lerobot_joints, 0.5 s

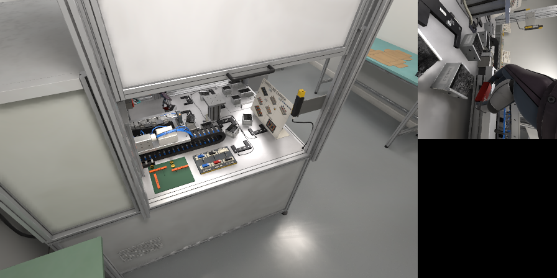R joints 74 29 92 77 -23 -66 -121, 357 -722 138, -4 -66 -75, 98 -16 9, 25, tips 13 13 104, 12 63 105, 5 37 55, -8 33 50, -18 33 45. Torso joints 688. Base. Camera 1047 -2127 1252, -17 70 -69, 97 23 0
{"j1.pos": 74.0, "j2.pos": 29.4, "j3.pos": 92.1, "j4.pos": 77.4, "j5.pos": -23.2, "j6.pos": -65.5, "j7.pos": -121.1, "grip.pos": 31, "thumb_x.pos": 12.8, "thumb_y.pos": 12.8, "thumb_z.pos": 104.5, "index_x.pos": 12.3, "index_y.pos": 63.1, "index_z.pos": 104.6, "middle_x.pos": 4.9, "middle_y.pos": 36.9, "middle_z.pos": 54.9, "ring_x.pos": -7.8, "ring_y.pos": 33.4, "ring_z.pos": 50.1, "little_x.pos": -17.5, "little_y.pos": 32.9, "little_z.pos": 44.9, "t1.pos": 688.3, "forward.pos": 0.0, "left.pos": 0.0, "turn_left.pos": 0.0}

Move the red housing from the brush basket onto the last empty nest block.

{"j1.pos": 82.4, "j2.pos": 18.5, "j3.pos": 90.0, "j4.pos": 97.5, "j5.pos": -32.4, "j6.pos": -59.3, "j7.pos": -108.1, "grip.pos": 12, "thumb_x.pos": 13.9, "thumb_y.pos": 28.2, "thumb_z.pos": 102.2, "index_x.pos": 13.8, "index_y.pos": 49.4, "index_z.pos": 102.3, "middle_x.pos": 5.6, "middle_y.pos": 38.0, "middle_z.pos": 52.7, "ring_x.pos": -8.8, "ring_y.pos": 34.4, "ring_z.pos": 47.8, "little_x.pos": -17.5, "little_y.pos": 33.9, "little_z.pos": 43.3, "t1.pos": 688.0, "forward.pos": 0.1, "left.pos": -0.1, "turn_left.pos": 0.0}
